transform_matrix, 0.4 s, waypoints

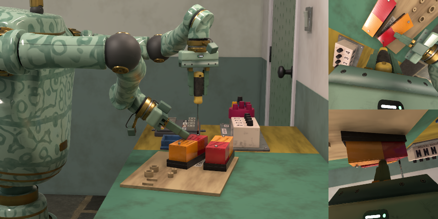R 505 57 88, 81 15 -56, -18 98 0, 0. L 538 114 209, 1 0 -100, -94 -35 -1, 30. Base. Camera 691 -1354 414, -17 97 -17, 99 17 0
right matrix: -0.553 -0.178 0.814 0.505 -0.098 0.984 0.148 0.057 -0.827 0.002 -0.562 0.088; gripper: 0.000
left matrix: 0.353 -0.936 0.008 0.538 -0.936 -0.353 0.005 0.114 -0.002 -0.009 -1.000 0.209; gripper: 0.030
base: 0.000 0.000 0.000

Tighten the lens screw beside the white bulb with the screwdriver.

right matrix: -0.577 -0.188 0.795 0.505 -0.117 0.982 0.147 0.056 -0.808 -0.008 -0.589 0.078
left matrix: 0.254 -0.967 0.008 0.539 -0.967 -0.254 0.004 0.115 -0.002 -0.009 -1.000 0.207; gripper: 0.021
